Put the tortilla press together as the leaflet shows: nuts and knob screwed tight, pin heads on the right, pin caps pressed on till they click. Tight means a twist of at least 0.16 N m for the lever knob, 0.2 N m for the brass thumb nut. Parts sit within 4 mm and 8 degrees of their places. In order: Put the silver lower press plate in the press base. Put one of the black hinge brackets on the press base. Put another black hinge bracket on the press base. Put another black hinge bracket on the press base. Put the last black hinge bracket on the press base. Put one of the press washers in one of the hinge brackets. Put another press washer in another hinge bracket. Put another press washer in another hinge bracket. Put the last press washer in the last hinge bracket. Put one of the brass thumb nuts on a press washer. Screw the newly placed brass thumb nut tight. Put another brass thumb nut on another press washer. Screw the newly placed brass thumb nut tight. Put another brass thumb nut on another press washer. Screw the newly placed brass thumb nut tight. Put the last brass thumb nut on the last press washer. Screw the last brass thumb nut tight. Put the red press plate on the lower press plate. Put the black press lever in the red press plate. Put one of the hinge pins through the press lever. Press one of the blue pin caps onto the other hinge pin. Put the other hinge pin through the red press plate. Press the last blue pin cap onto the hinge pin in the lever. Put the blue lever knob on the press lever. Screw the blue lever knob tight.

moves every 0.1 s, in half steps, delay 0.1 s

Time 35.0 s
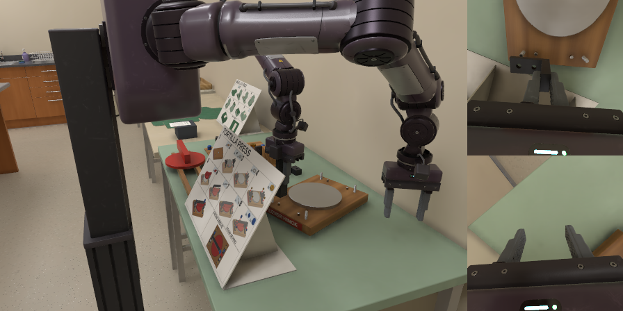C521 R595604426500600500402500521060e547497383 L532607482500600501563501422014e507497538

hold
hold
hold
L497498503
L496498505
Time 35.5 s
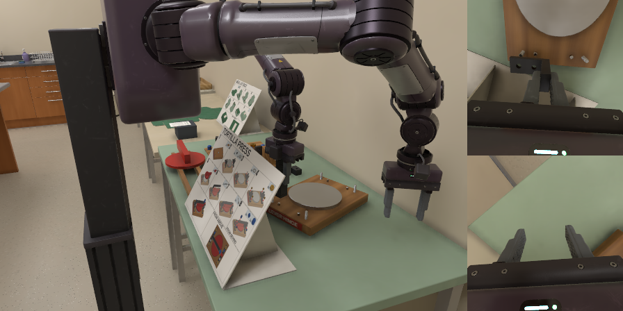C521 R595604426500600500402500521060e547497383 L532607481500600501563501423014e507497538

hold
hold
hold
L497500501
L499502504
L500504506
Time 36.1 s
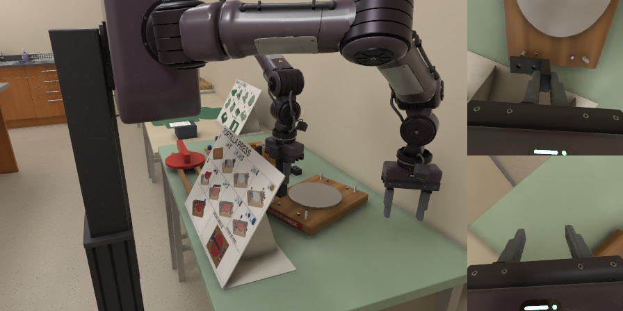C521 R595604426500600500402500521060e547497383 L532607482500600501563501423014e506498538

L502506507
L503506505
L503506505
L501506504
L499508504498500499500e503500499
